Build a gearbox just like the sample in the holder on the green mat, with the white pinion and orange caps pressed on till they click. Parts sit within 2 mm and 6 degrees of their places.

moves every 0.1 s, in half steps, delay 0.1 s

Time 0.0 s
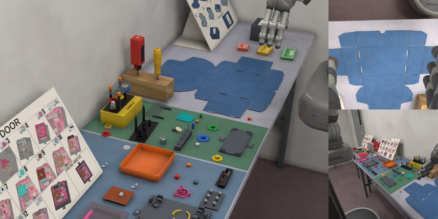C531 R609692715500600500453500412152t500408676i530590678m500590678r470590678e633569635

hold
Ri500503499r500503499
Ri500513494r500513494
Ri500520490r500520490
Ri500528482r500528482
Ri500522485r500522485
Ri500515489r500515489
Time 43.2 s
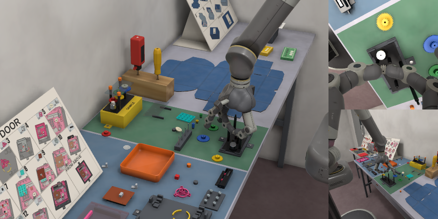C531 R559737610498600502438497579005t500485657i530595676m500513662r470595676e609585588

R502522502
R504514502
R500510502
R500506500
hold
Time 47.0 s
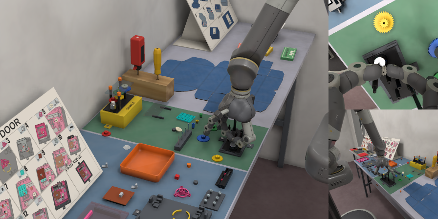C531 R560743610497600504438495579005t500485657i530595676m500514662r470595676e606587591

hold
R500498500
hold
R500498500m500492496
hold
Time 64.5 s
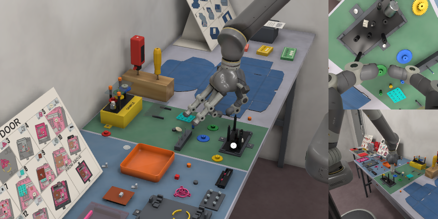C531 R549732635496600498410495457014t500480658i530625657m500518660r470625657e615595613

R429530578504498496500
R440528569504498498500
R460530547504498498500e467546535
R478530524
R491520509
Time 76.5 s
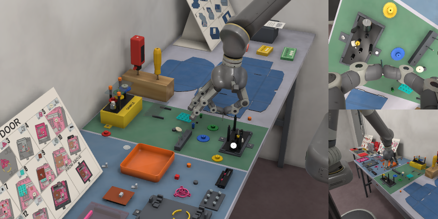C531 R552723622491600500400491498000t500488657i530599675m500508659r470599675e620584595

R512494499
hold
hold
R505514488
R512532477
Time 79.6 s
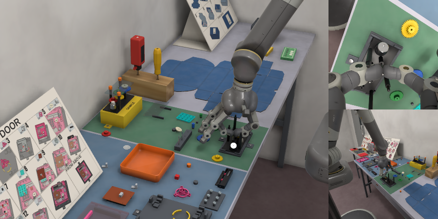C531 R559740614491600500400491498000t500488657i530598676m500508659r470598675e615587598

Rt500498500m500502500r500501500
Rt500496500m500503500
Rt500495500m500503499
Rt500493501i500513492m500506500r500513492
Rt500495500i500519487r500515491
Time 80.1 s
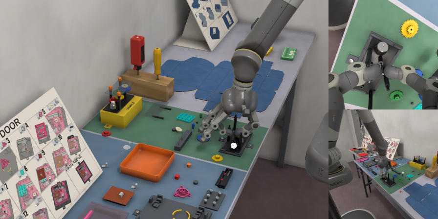C531 R559740614491600500400491498004t500484657i530598676m500512660r470598675e615587598

Ri500520487r500515490
Rt500499500i500515489r500513490
Ri500510493r500512491
Rr500510492
Ri500504496
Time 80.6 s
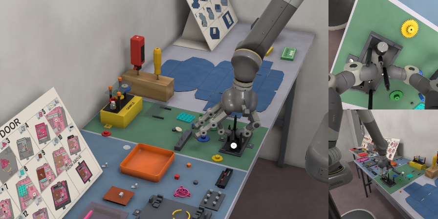C531 R559740614491600500400491498013t500480657i530621660m500517660r470621660e615587598

hold
hold
R500476500t500499500m500501500r500501499
R494454501500502500500
R459458506500508500500t500500501
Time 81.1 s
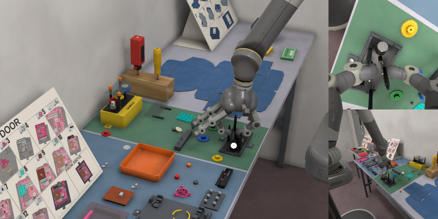C531 R559738614491600500400491498014t500480658i530625657m500517660r470624657e616586597

R419480511500514498500t500501500e469514515
R388502516498520498500
R382514518498522500500t500501500
R386518516500520500500
R396518513502518500500
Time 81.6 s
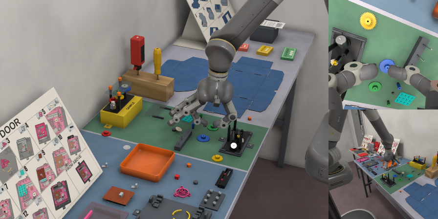C531 R534734618492600500401492514014t500480658i530625657m500518660r470625657e602593602

R421514511502514502500
R445508507500510502500
R473504506500506502500
hold
hold
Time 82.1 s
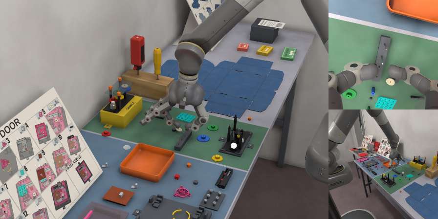C531 R518737620493600501403493524014t500480658i530625657m500518660r470625657e593599605

hold
R500516498502500502500
R500534498504500504500
R500536498
R500526500
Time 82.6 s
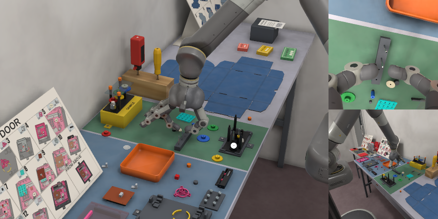C531 R518740620491600502403491524014t500480658i530625657m500518660r470625657e591600605

R500514500
hold
hold
hold
Rt500505500m500495500
hold
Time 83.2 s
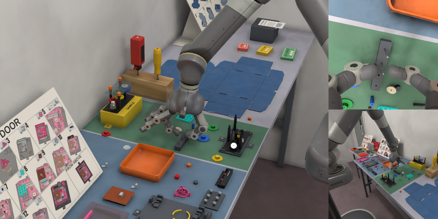C531 R518744620490600503403490524014t500480658i530625657m500518660r470625657e589602605

Rm500495500
Rt500504500m500495500
Rt500504500m500495500
Rm500495500
Rt500501500m500499500
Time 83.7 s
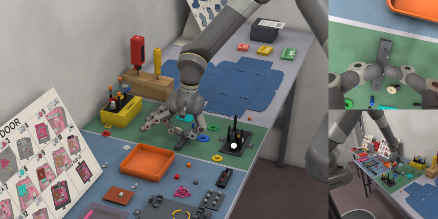C531 R518744620490600503403490524001t500486658i530625657m500510660r470625657e589602605

Rt500502498i500498502m500495497r500498502
Rt500505496i500493506m500490494r500493506
Rt500507495m500486491
R502488500i500492506r500492506
R504468500t500508496i500492506r500492506
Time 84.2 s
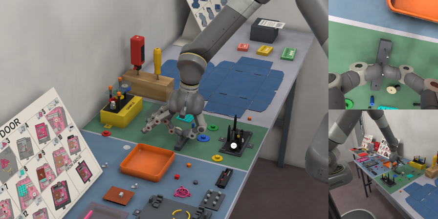C531 R518743620490600503403490524000t500488657i530618662m500508659r470618662e590601605

R526456506500502500500i500492506r500492506
R561460515500510500500i500492505r500492505
R590466522498514500500i500492505m500487493r500492505
R604470523498516498500i500492505r500492505
R604472523498516498500i500492505r500492505
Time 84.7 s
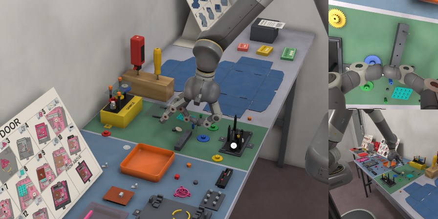C531 R533734623490599503406490531000t500488657i530607670m500508659r470607670e601593601

R597476521498516498500i500492505r500492505
R579480517498512496500i500493504r500493503
R557486513498508496500
R533492509500506498500e523492494
R514496503r500497501
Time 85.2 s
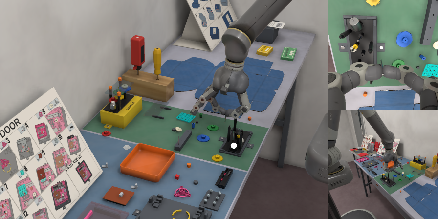C531 R555728628492600504410491542000t500488657i530598675m500508659r470597675e616585594

hold
hold
hold
hold
R519514492498500500500
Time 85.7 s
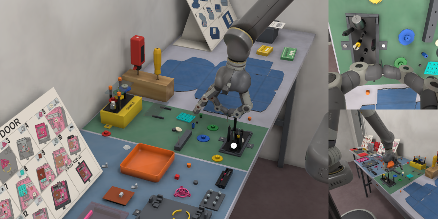C531 R555728628492600504410492543000t500488657i530597676m500508659r470595676e618584594

R538528481
R538530481498500500500
R527526484
R515518491
hold
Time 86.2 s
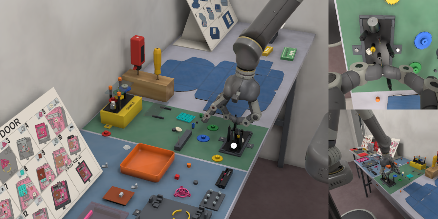C531 R563735624493600502410492543000t500488657i530597676m500508659r470594676e618585595

hold
hold
R500502502500500498500
R500506504498502498500
R500510504
R502508504
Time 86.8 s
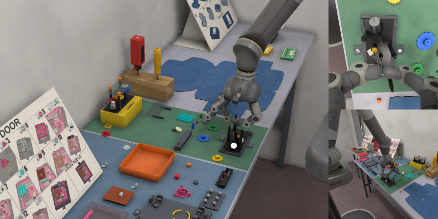C531 R563735624494600502410494543000t500488657i530597676m500508659r470594676e617585596

R502506502
R500504500
hold
hold
hold
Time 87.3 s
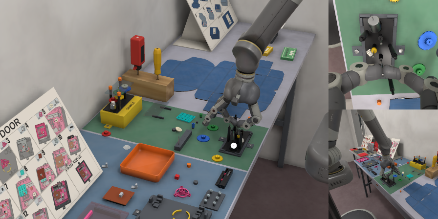C531 R563737625494600502410494544000t500488657i530597676m500508659r470594676e617586598

R500502500
hold
hold
hold
R500510500
R500518500
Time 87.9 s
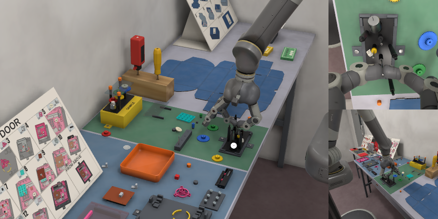C531 R563737625494600502410494544000t500488657i530597676m500508659r470594676e616586598

R500514500
hold
hold
hold
Rt500506497i500499500m500490495
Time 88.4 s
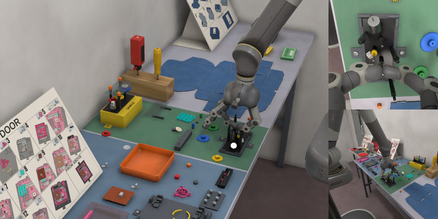C531 R563740625494600502410494544000t500488657i530597676m500508659r470594676e615587599

Rt500502499m500496498
Rt500499500i500501500m500501500
Rt500498500i500501500m500502500
R500500500t500496500m500503500
Rt500495500m500504500
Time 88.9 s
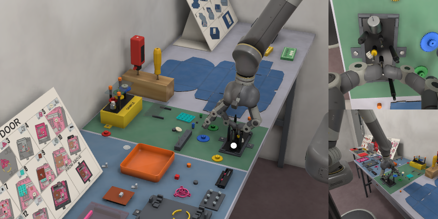C531 R563740625494600502410494544001t500486657i530598676m500510660r470594676e615587599

Rt500493501i500513492m500507500r500514493
Rt500496500i500516491m500505500r500517491
Rt500498500i500516490r500521488
Ri500514490r500518488
Ri500510492r500513490
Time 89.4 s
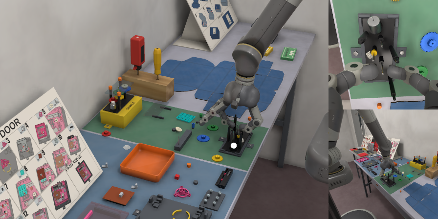C531 R563740625494600502410494544012t500481657i530613667m500516660r470613666e615587599

Ri500509492r500508493
Ri500506495
hold
Ri500502498
R500496500t500497500m500504500r500501499
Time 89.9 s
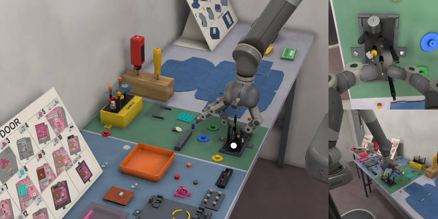C531 R563740625494600502410494544013t500480657i530625657m500517660r470624658e615587599

R500478502
R495460508500504500500i500504496
R479454528502518500500i500505496
R461464551500534498500
R446494571498546498500
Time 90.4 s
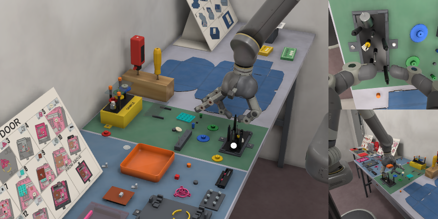C531 R559731631494600503417494555019t500478657i530624658m500520660r470625657e616585596

R438526583500554500500i500501499
R438540585500556500500
R438542583502554500500
R443538577502550500500
R450534566502544500500
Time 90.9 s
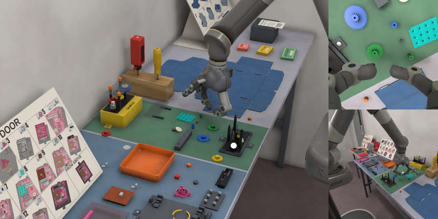C531 R544739651497600504451495587020t500477657i530625657m500520660r470625657e603596608

R463526551502532500500e465538527
R475516534502522500500e478528518
R488508519
hold
R500500500502500502500
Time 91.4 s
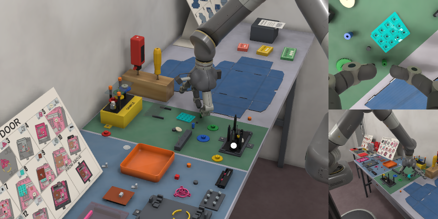C531 R536744661499600505472495596020t500477657i530625657m500520660r470625657e594606615

hold
hold
R502518504
R503534508
R503536508
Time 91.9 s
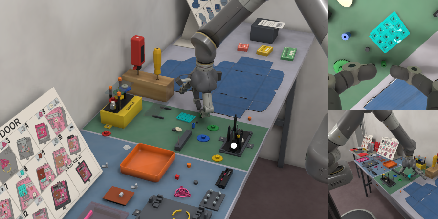C531 R537748662498600505472495596020t500477657i530625657m500520660r470625657e593608616

R502526504502500500500
R500514500
hold
R500500500
hold
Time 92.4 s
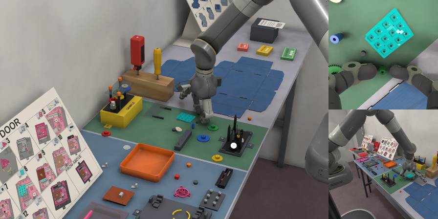C531 R537751663498600506472494596020t500477657i530625657m500520660r470625657e591610618

Rt500504500m500496500
Rt500505500m500495500
hold
Rt500504500m500495500
Rm500495500
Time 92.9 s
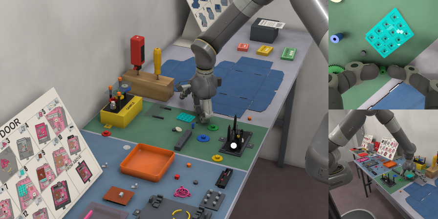C531 R537751663498600506472494596011t500482657i530625657m500516660r470625657e591610617

Rt500503500m500495500
Rt500499500m500499500
Rt500500499i500498502m500498498r500498502
R500496500t500501498i500493506m500496497r500493506
R502478498
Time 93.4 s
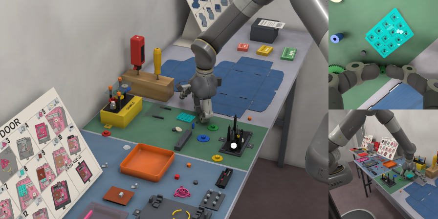C531 R537751663498600506472494596007t500482658i530624657m500513660r470624657e591610617

R505456492500496500500t500503499i500492506m500496498r500492506
R516436475500484500500i500492506r500492506
R532428455500472500500i500492506r500492506
R550440432498458500500i500492505r500492505
R562460413498446498500i500492505m500496499r500492505
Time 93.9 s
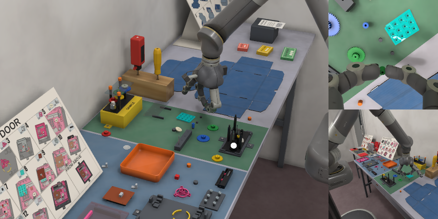C531 R542737656497600506457493590005t500483657i530612667m500512659r470612667e599600611

R567472405498440498500r500492505
R565476403498440498500i500494504r500493504
R562478411498444498500t500503499i500495503r500494503
R555482423498452500500
R539498445498466500500
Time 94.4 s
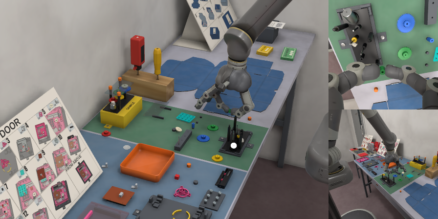C531 R559729631495600504417493555005t500483657i530603673m500512660r470601673e615586595

R523514468498480498500
R507514487496490498500
hold
hold
R500514496498502502500e498506518
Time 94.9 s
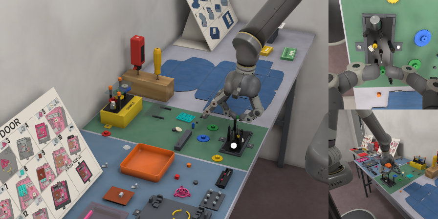C531 R563730625495600502410494543005t500484657i530602673m500512660r470600673e619583591

R500530496e493512530
R500528500
R500516502
R500508502
R502508502
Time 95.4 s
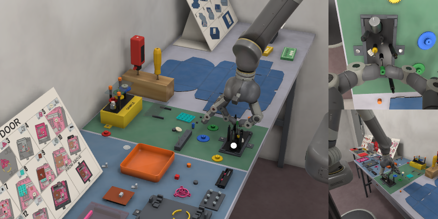C531 R564736624494600501410494544005t500484657i530602673m500512660r470600673e617586596

hold
R500502500
hold
hold
hold
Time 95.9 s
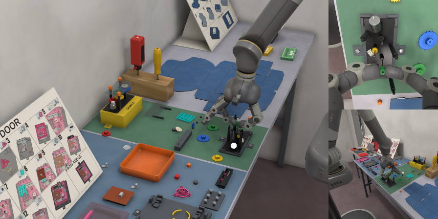C531 R564737625494600502410494544005t500484657i530602673m500512660r470600673e617586597

R500512500
R500522500
R500528500
R500526500
R500522498i500499500m500495497
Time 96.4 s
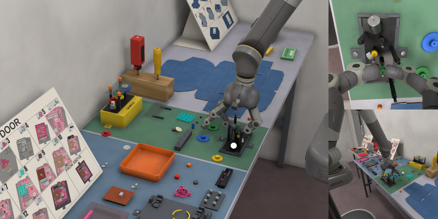C531 R564742625494600501410494544005t500484657i530602673m500512660r470600673e614588600

R500516500
hold
hold
R500500500
hold
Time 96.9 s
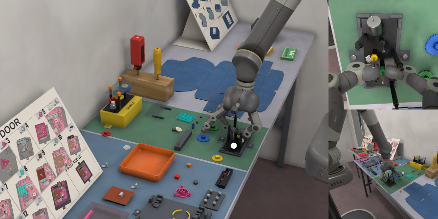C531 R564745625494600502410494544005t500484657i530601673m500512659r470600673e612590602

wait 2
Rt500501500m500498499
Rt500500499m500499500
Rt500498500m500501500
Rt500497500m500503500
Rt500496500m500504500
hold
R500498500t500499500i500508496m500503500r500508496
Ri500515491m500502500r500516490
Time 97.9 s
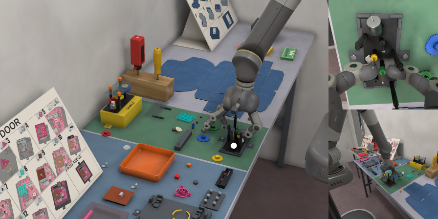C531 R564745625494600502410494544013t500480657i530601673m500516660r470600673e612590602

Rt500500501i500518488m500502500r500519488
Ri500514489r500514490
Ri500510492r500510492
Ri500507495r500506495
hold
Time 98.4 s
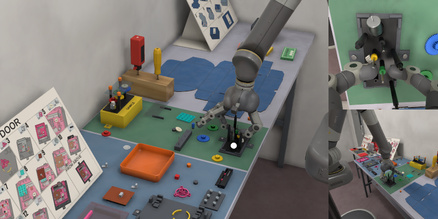C531 R564744625494600502410494544015t500479658i530621659m500518660r470621660e612589602

R500488500t500501500i500502498m500499500
R500462500r500501499
R490438497i500503497
R472420494
R441438487500498500500
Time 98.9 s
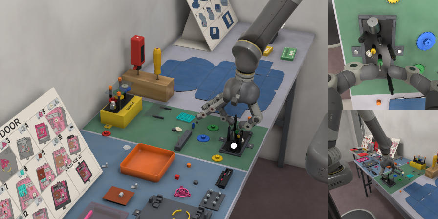C531 R562734624494600502410493544014t500480658i530622660m500517660r470624657e616586597

R406482478
R384516474500498500500
R378526473500496500500
R382524472
R390522474502498502500
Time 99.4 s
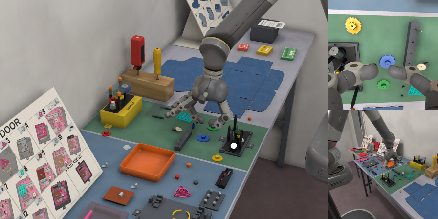C531 R534733618494600502409494542014t500480658i530623659m500517660r470625657e605590597

R407520480
R433514484502498502500e457528508
R461506491e477518506
R484502497e492506501
hold
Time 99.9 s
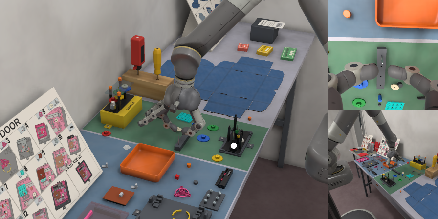C531 R515736614494600503409493541014t500480658i530623659m500517660r470625657e590599600

hold
hold
R500516500502500502500
R500534498
R502536498502500502500
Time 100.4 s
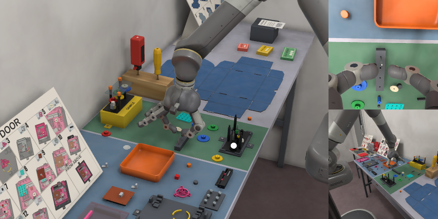C531 R515740613492600504409492540014t500480658i530623659m500517660r470625657e588600601

R500528500
R500514500
hold
hold
hold
Rt500505500i500502498m500495500
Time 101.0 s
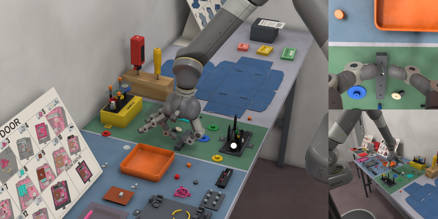C531 R515744613492600504409491541014t500480658i530623659m500517660r470625657e586601601

hold
Rm500495500
Rt500504500m500495500
Rt500504500m500495500
Rt500504500m500495500
Rt500499500m500499500
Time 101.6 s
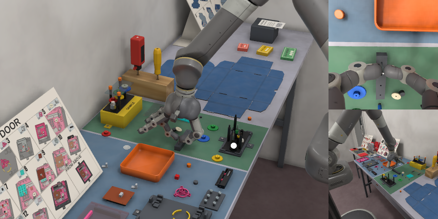C531 R515744613492600504409491541001t500486658i530622660m500511660r470625657e586601601

Rt500502498i500501499m500495497r500497503
Rt500505496i500498502m500490493r500493506
Rt500508494i500494505m500487491r500493506
R502486500i500492506r500492506
R508462501t500508496i500491507m500488494r500492506
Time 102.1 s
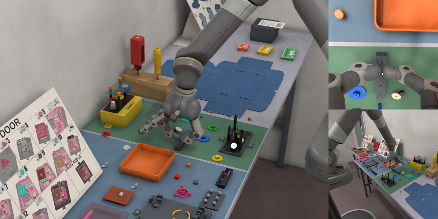C531 R515744613492600504409491541000t500487657i530618663m500508658r470619662e587601601

R529446509500498500500i500493505r500492506
R564442522500496500500i500493505r500492505
R594450532498494500500i500496503m500488493r500492505
R611464538498492498500i500497502r500492505
R619472541498494498500i500499500r500492505
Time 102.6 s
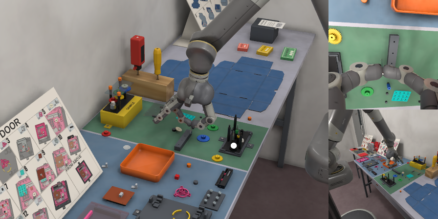C531 R528731617491600504408490538000t500488657i530608670m500508659r470608669e601591598

R621474541498494498500r500492505
R617474538498494498500
R609478536498494498500
R592482530498494498500
R566486522
